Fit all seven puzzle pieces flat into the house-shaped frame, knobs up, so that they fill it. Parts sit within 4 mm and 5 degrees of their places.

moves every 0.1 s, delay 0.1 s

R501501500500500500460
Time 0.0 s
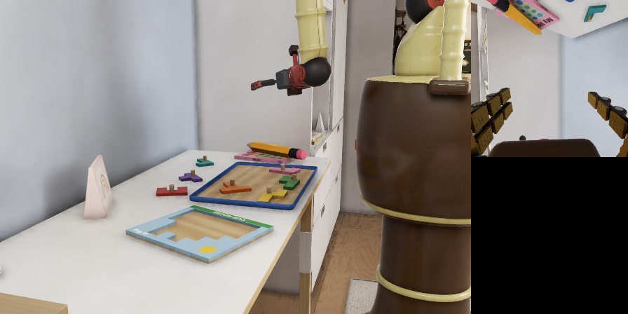C513 R531529634468521592406504466132e553411571

R501502501499500501460
R500504502497501502460
R496510506492504505500
R489519509485507509460
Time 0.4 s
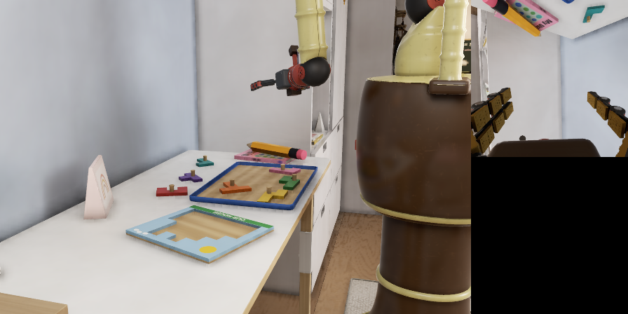C513 R530531635469524592405499468125e553411571

R481530514476512516460
R474538517468516521460
R469542519464519524460
R466542519462521526460
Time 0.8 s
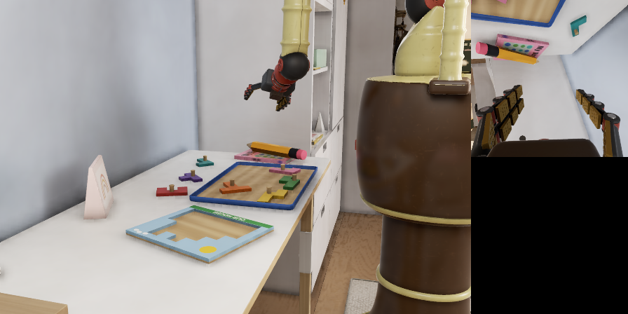C513 R520545642478551583406466496089e555408579

R464540519462522526460
R462536518463523525460
R462533518465524524460
R462529519467524523468
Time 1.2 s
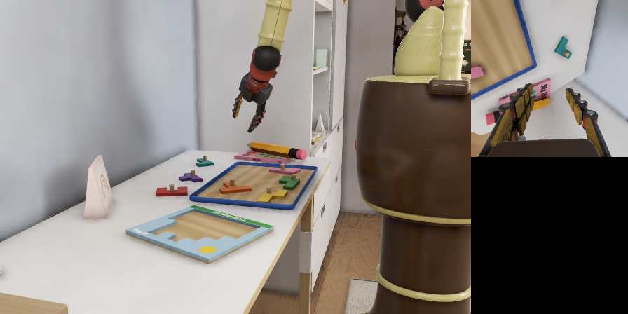C513 R504561649478579557430446548053e556410593

R464526521468524521500
R464523523469524520500
R468517523473522517500
R475509520479518513500
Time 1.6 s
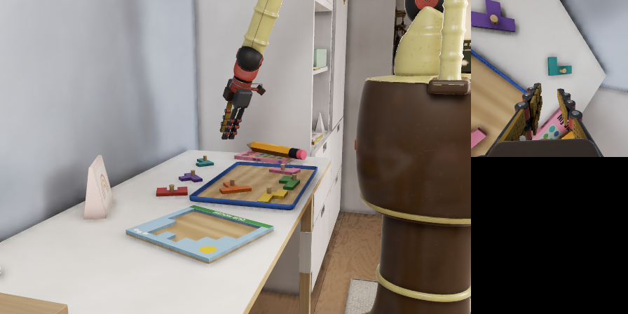C513 R489570657470591530467461586030e554417608

R480502517483515510500
R482501516485515509500
R481508520484517510500e489512532
R479516524483519510500e495526529
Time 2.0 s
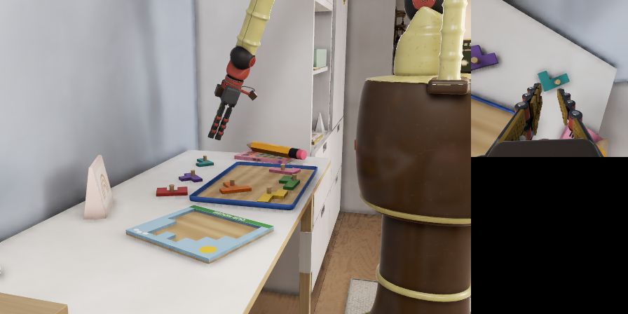C513 R480571665463592516493480598030e548418621

R481520527484519509500e497534527
R483522526487517508500e496534523
R489521519492513506500e496530517
R493518512497508504500e496523510
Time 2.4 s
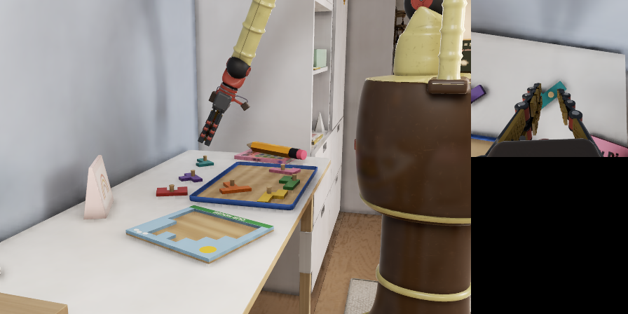C513 R473580675457590508517499598030e547431631

R497511504499504502500e496515504
R500506500e497509502
Re497505500
hold
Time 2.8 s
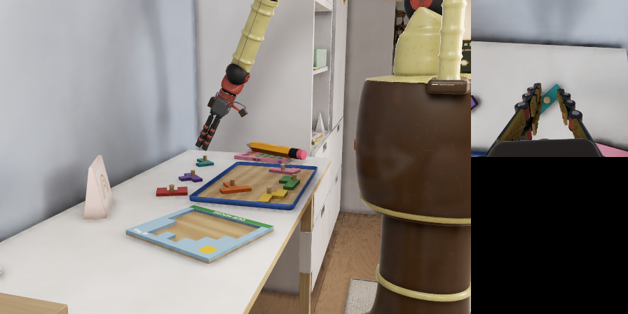C513 R472583677456589509521501598030e546434632

hold
R501501498
hold
R502502497
R503502496
hold
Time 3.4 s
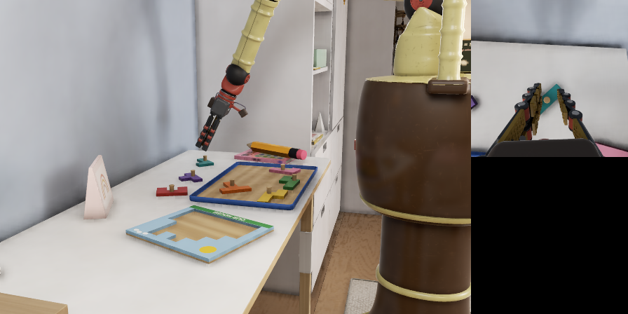C513 R472583676456589509521501598030e546434632

hold
hold
R502501497
hold
R502502495501500501500
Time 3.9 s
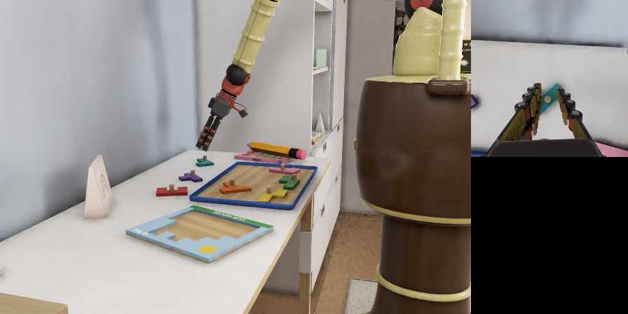C513 R472583676456589509521501598030e546434631

R502503494
R502509494
R502514497
R502519498
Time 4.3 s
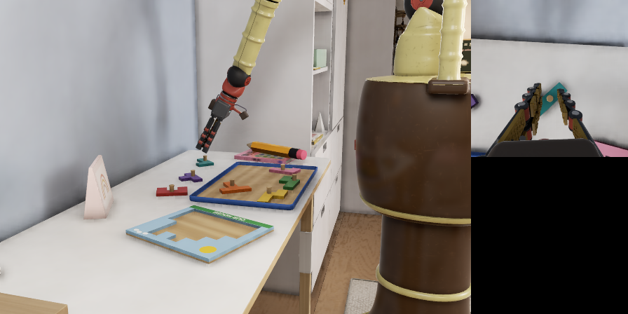C513 R472586675455589510521500598030e546437631

R501518499
R501513498
R502508498
hold
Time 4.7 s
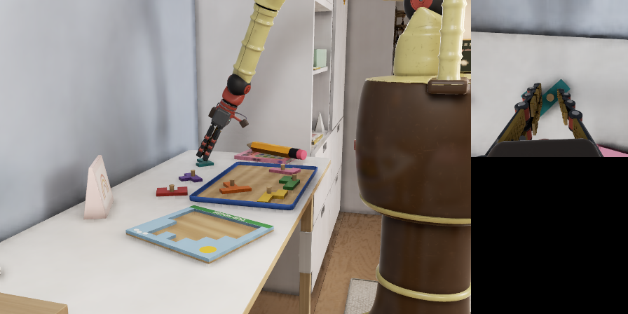C513 R472592675455589510521500598030e545441632

R502501499
R502501498
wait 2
R501500498500500500477
hold
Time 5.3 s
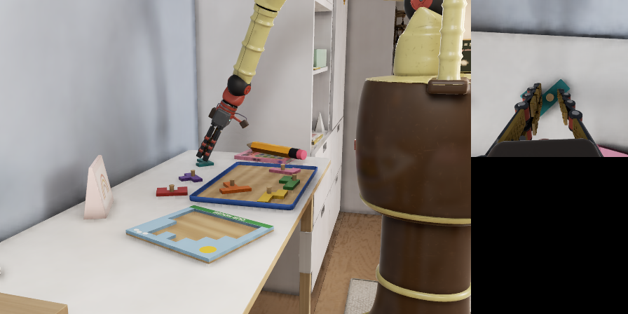C513 R472592675455589510521500598030e545441632

hold
hold
hold
hold
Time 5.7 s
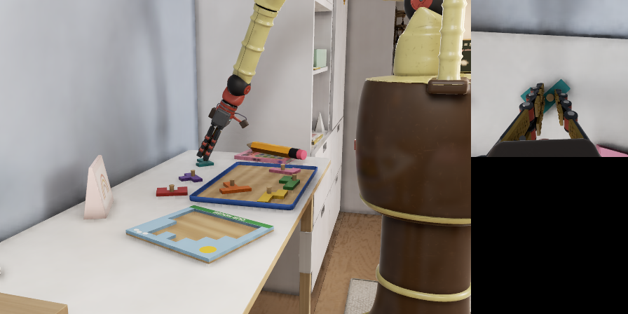C513 R472592675455589509521500598014e545441632

hold
hold
hold
hold
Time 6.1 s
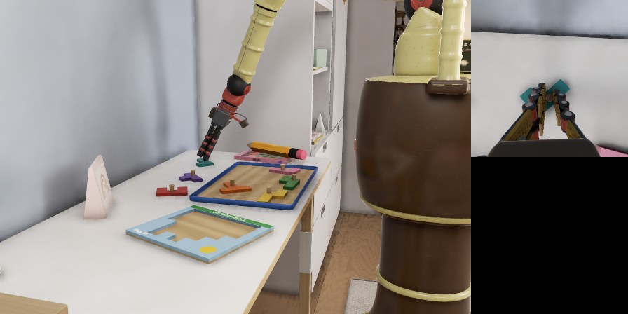C513 R472592675455589509521500598013e545441632

R502499498
R502497498
R502490498
R502482498
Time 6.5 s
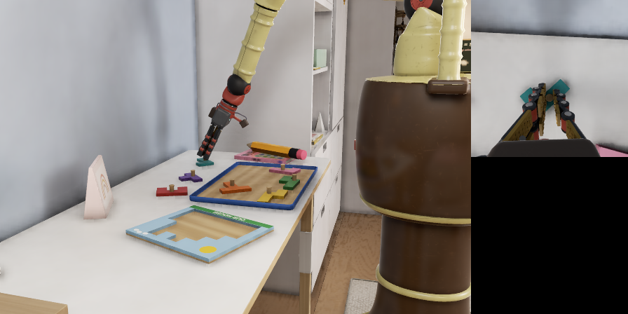C513 R472591675455589510521500598013e545440631

R502475494501495500500
R504474487500488500500
R506479474500479500500
R509488458500469500500
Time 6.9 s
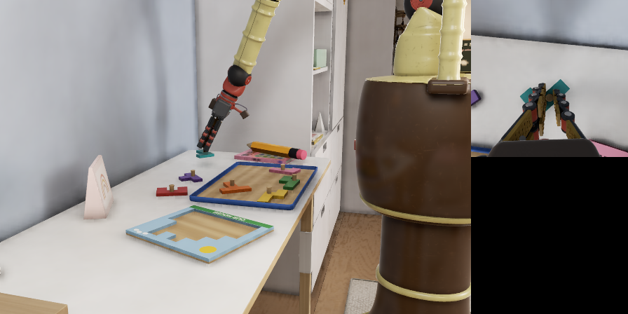C513 R473581672454589505511499599013e547430630

R511496444500464500500
R513501436499465499500
R513502433499471499500
R513502433499480500500
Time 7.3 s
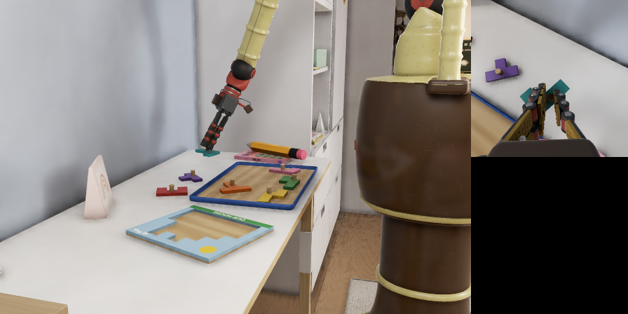C513 R477579650457589485465499594013e547426626

R513501433499490500500
R513501434
R513501434500501500500
R513501434499504500500
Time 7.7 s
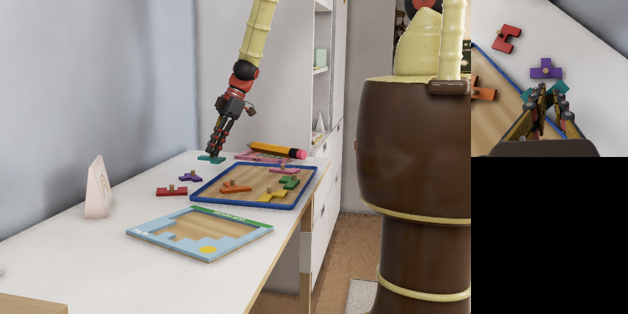C513 R482579624459589480454499589013e544421613

R513501435499505500500
R512501436499505500500
R513501436499505500500
R513501436499505500500e497493454
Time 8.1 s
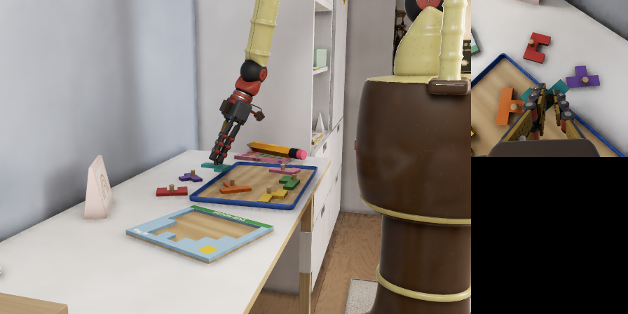C513 R486579598458589483460499592013e544417595

R513501436499504500500
R513501436499504500500
R513501436499504501500
R514500436499503501500
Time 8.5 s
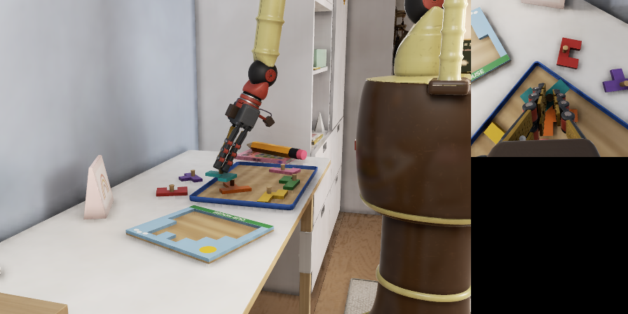C513 R491579572457589485467499594013e545416575

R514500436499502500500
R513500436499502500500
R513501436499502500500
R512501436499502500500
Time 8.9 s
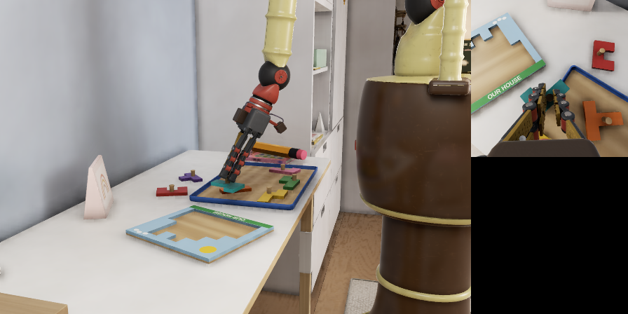C513 R496579546456589488470499595013e549416554

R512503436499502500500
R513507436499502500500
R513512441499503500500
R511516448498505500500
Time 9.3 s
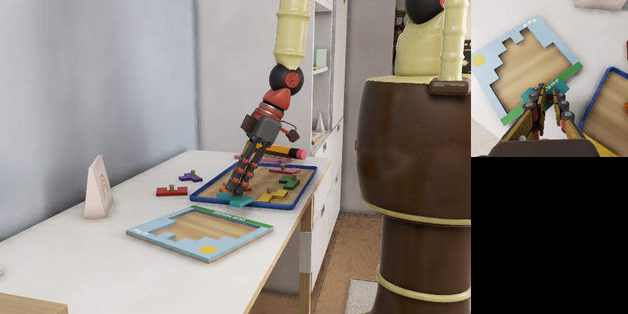C513 R501581521456589489474498596003e553418533

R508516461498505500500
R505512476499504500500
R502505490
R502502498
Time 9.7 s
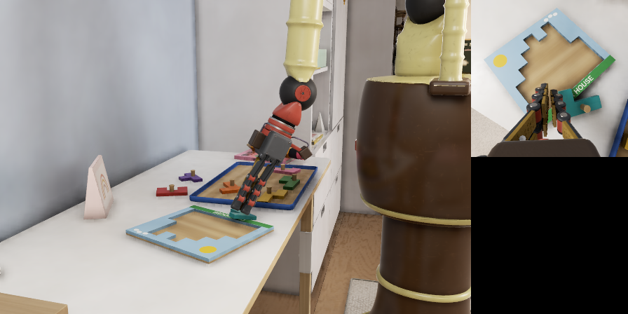C513 R504586507455589492480499598004e553423522

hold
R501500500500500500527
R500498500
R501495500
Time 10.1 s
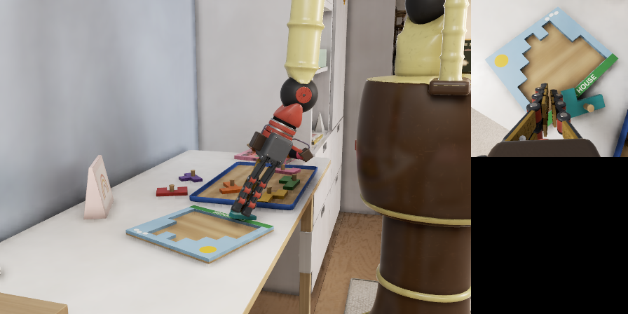C513 R504586506455589492480499598004e553423522

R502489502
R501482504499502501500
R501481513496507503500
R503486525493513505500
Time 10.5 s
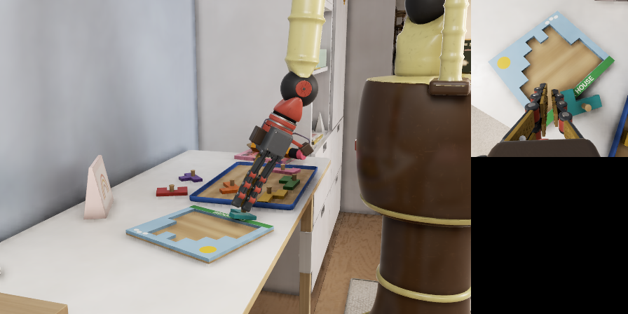C513 R504581507454589492482500598015e556418525

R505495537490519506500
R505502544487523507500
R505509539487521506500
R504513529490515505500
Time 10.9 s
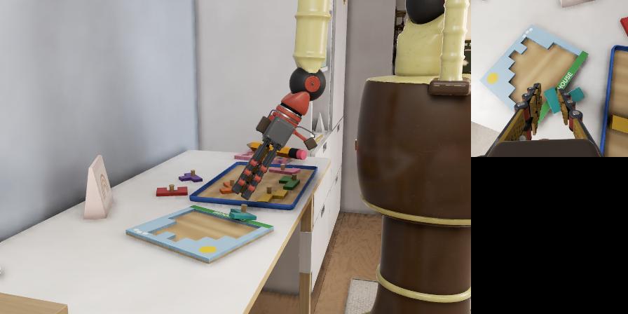C513 R505579522445583492509515599031e557420534

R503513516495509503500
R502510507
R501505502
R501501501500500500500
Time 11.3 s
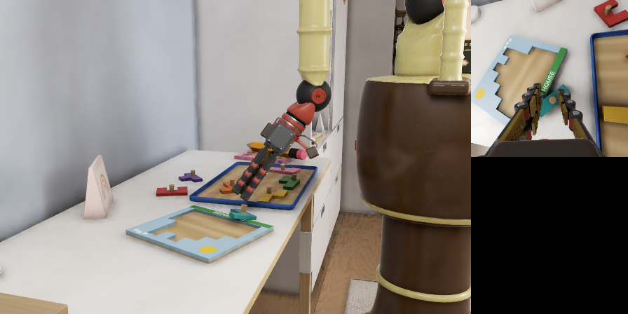C513 R506583528441581493519522596031e555424536

R501500501
hold
hold
hold
